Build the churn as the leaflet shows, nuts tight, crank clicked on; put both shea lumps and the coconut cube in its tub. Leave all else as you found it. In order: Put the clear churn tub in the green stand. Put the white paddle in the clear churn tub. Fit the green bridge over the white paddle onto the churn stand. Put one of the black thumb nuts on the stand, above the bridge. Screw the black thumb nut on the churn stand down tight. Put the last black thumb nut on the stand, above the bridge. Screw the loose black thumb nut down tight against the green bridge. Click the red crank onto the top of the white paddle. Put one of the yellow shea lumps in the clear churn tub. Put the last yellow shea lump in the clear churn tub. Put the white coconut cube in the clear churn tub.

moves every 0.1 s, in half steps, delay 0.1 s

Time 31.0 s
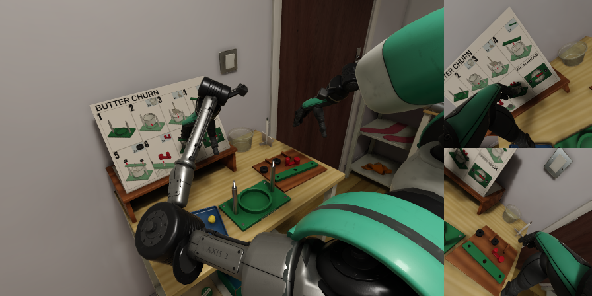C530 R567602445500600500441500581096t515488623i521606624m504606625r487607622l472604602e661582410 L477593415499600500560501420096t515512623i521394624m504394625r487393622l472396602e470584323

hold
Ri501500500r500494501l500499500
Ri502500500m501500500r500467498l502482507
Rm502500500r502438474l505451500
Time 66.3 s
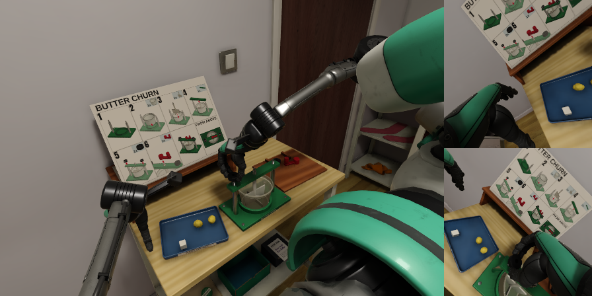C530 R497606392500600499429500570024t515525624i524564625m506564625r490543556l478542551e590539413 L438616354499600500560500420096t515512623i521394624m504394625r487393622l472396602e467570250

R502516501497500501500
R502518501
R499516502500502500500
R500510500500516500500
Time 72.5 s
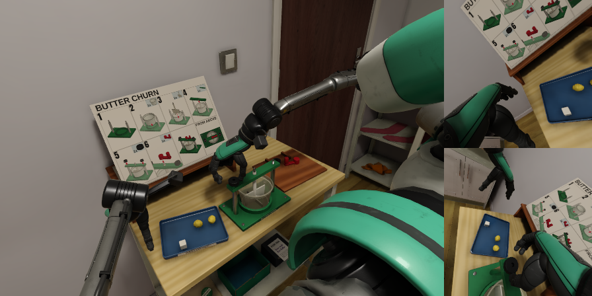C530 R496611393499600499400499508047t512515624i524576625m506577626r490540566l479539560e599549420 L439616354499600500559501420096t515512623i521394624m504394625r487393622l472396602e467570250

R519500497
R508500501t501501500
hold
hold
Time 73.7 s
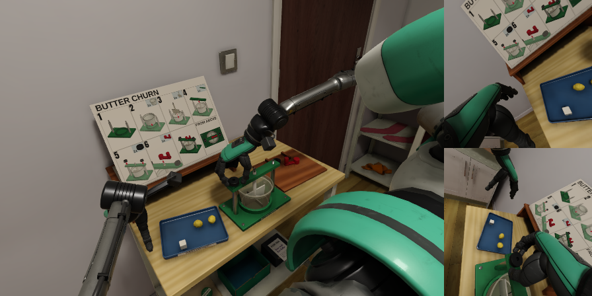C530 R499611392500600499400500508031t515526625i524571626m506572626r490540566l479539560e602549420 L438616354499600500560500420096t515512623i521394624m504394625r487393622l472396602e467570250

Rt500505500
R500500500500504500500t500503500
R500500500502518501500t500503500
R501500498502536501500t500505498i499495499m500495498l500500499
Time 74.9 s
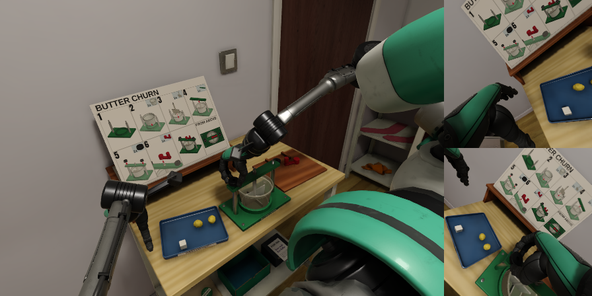C530 R498611391499600499433500574022t515532624i524569625m505569625r490540560l479539555e588542413 L438616354499600500560500420096t515512623i521394624m504394625r487393622l472396602e467570250

R498498499500546500500t505538480r500501497l500501498
R498498499500542500500
R498498499500526500500
Rr499501498l500501498
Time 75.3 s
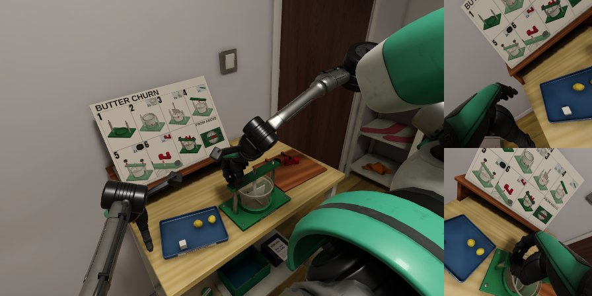C530 R498611391499600499457501590022t514532624i524569625m505569625r490541558l479540553e582542409 L438616354499600500560500420096t515512623i521394624m504394625r487393622l472396602e467570250

hold
hold
Rr500502499l500501499
R500498500500504500500
R498498499500520500500
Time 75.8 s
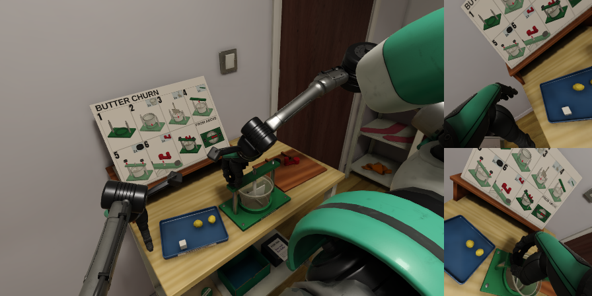C530 R498611391499600499458501591022t514532624i524569625m505569625r490543556l478542551e581542409 L438616354499600500560500420096t515512623i521394624m504394625r487393622l472396602e467570250

R498498499500538500500
R498498499500548500500
R497498501500552500500
R497498501500552500500
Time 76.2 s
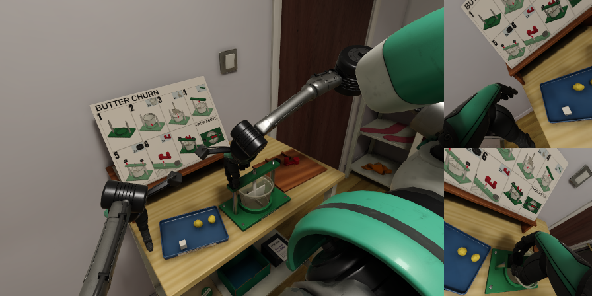C530 R497611391499600499490501599022t514532624i524569625m505569625r490543556l478542550e574543404 L438616354499600500560500420096t515512623i521394624m504394625r487393622l472396602e467570250

R497498501500550500500e463532480
R496496500500550500500e468552488
R497496501500546500500
R498498499500528500500
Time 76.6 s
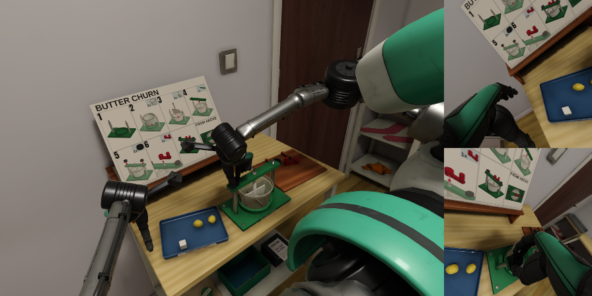C530 R497612391499600499526501596022t512532623i524568625m505570625r490543556l478542550e567551401 L438616354499600500560500420096t515512623i521394624m504394625r487393622l472396602e467570250

Rt509538480
hold
hold
R500498500500516500500
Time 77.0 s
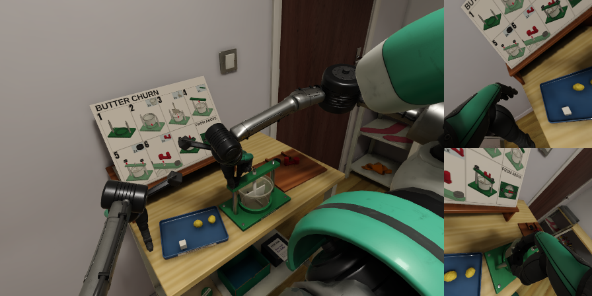C530 R497612391499600499530501595022t513532623i524568625m505570625r490543556l478542550e567552400 L439616354499600500559501420096t515512623i521394624m504394625r487393622l472396602e467570250

R499498502500534500500
R497498501500542500500
R497498501500544500500
R499498502500544500500e477504473
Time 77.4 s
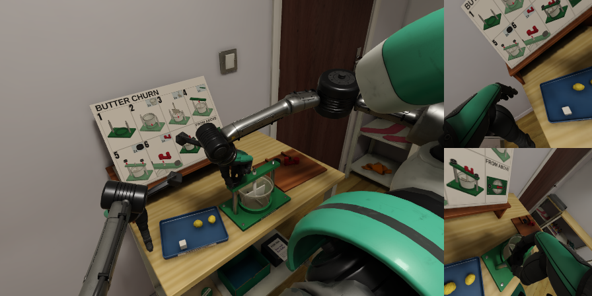C530 R497612391499600499556501583022t512532623i524568625m505570626r490543556l478542550e562554396 L438616354499600500560500420096t515512623i521394624m504394625r487393622l472396602e467570250

R499498502500540500500t511538480m500479491
R500496500502524501500e488492482
hold
R500498500500502500500
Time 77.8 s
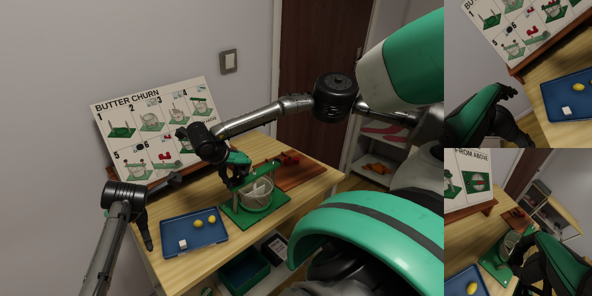C530 R496612392499600500570500571022t511533623i525568625m506571626r490543556l478542550e560553392 L438616354499600500560500420096t515512623i521394624m504394625r487393622l472396602e467569250

Rt513538480i496479492
hold
hold
Rt514538480
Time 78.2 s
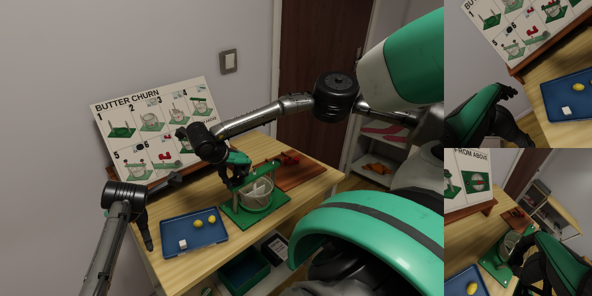C530 R496612392499600500570500571022t511532623i524568625m506570626r490543556l478542550e560553392 L438616354499600500560500420096t515512623i521394624m504394625r487393622l472396602e467570250

Rt508521493i498489497m500489496
Rt499500500i500499500m500499500
Rt499499500i500501500m500501500
Rt500499500i500501500m500501500
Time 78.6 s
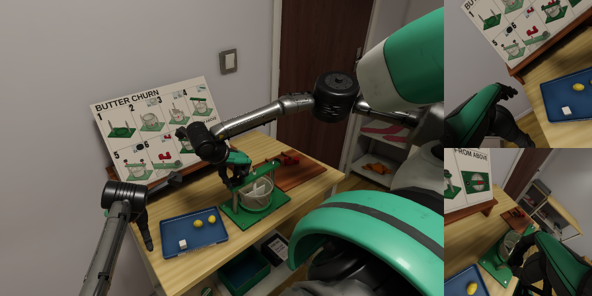C530 R496612392499600500570501571026t510530624i525570626m506572626r490543556l478542550e560553392 L438616354499600500560500420096t515512623i521394624m504394625r487393622l472396602e467570250

Rt501499500i500502500m500502500
Rt501498500i500502500m500502500
Rt503488500i499509500m500508500r500498504l500498503
Rt503487500i499509499m500508499l500499503
Rt503490500i499506499m500505499r500498507l501498506
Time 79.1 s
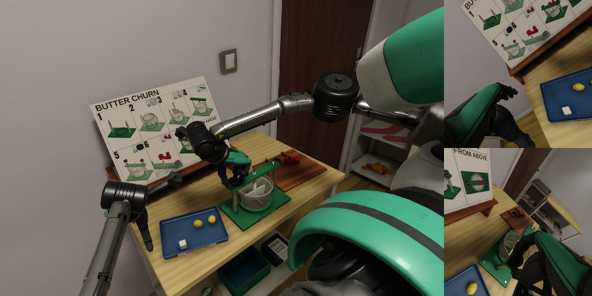C530 R496612392499600500571501571038t512523624i524576626m506578626r490542558l478541552e560553392 L438616354499600500560500420096t515512623i521394624m504394625r487393622l472396602e467570250

Rt502496500i499500500m500499499l501499503
R502498501500494500500i500498500m500496500
R504498502500484500500r500500502l500500502
R505498504500478500500i500499500r500500502l500500503e515506522
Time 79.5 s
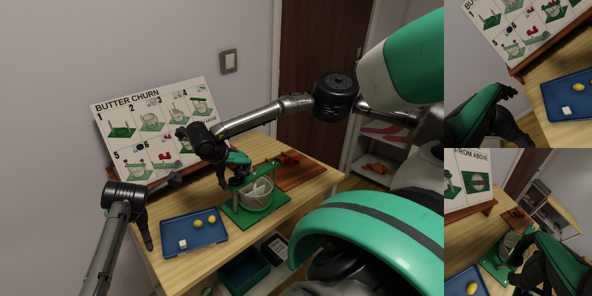C530 R496612392499600500568501573046t514517624i523578625m506578625r490541563l478540556e561553393 L438616354499600500560500420096t515512623i521394624m504394625r487393622l472396602e467570250

R505498504500476500500r500500502l500500502
R504498502500458500500r500500502l500500502
R503498499500428500500e538492543
R503498499500406500500l501500501
